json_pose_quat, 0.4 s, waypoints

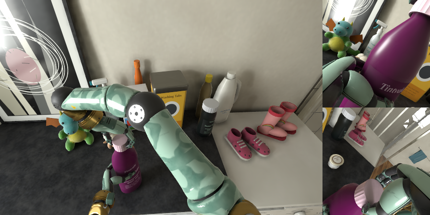R 410 -209 301, 0 0 -100, -78 -63 0, 38, tips 11 14 104, 18 65 105, 3 62 105. L 409 -210 151, -9 -96 -26, -100 9 1, 59, tips 12 -7 105, 17 -80 107, 3 -77 106. Camera 115 -65 716, 49 -56 -67, -75 -67 0
{"right": {"position": [0.410, -0.209, 0.301], "rotation": [0.002, -0.902, 0.432, 0.002], "gripper": 0.038, "thumb": [0.011, 0.014, 0.104], "index": [0.018, 0.065, 0.105], "middle": [0.003, 0.062, 0.105]}, "left": {"position": [0.409, -0.210, 0.151], "rotation": [0.452, 0.537, -0.583, 0.409], "gripper": 0.059, "thumb": [0.012, -0.007, 0.105], "index": [0.017, -0.080, 0.107], "middle": [0.003, -0.077, 0.106]}}

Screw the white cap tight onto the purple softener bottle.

{"right": {"position": [0.409, -0.209, 0.300], "rotation": [0.001, -0.899, 0.438, 0.002], "gripper": 0.043, "thumb": [0.011, 0.010, 0.104], "index": [0.018, 0.068, 0.105], "middle": [0.003, 0.066, 0.105]}, "left": {"position": [0.410, -0.209, 0.151], "rotation": [0.448, 0.541, -0.580, 0.412], "gripper": 0.042, "thumb": [0.015, -0.037, 0.099], "index": [0.016, -0.069, 0.108], "middle": [0.003, -0.062, 0.104]}}
